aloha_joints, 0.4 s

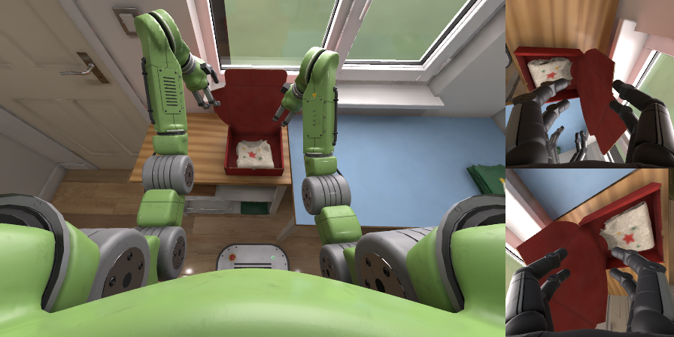R joints -5 3 64 63 137 136 -16, 608 -118 266, 36 16 -92, -85 47 -25, 65, tips 18 -40 147, 18 40 147, -18 40 147, -18 -40 146. L joints 1 13 66 55 138 143 -46, 632 143 331, 37 -24 -90, 93 9 36, 66, tips 18 41 147, 18 -41 146, -18 -41 146, -18 41 147. Torso joints 708. Base. Head 0 62. Camera 99 0 775, 47 0 -88, 0 -100 0
[0.012, 0.232, 1.145, 0.958, 2.417, 2.504, -0.807, 0.52, 0.018, 0.041, 0.147, 0.018, -0.041, 0.146, -0.018, -0.041, 0.146, -0.018, 0.041, 0.147, -0.090, 0.046, 1.117, 1.096, 2.386, 2.371, -0.272, 0.51, 0.018, -0.040, 0.147, 0.018, 0.040, 0.147, -0.018, 0.040, 0.147, -0.018, -0.040, 0.146, 0.708, 0.000, 0.000, 0.000, 0.000, 1.082]

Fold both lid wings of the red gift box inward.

[0.011, 0.232, 1.145, 0.958, 2.416, 2.504, -0.807, 0.52, 0.018, 0.041, 0.146, 0.018, -0.041, 0.147, -0.018, -0.041, 0.146, -0.018, 0.041, 0.146, -0.033, 0.076, 1.174, 1.037, 2.409, 2.411, -0.485, 0.52, 0.018, -0.041, 0.147, 0.018, 0.041, 0.147, -0.018, 0.041, 0.146, -0.018, -0.040, 0.146, 0.708, 0.000, 0.000, 0.000, 0.000, 1.082]
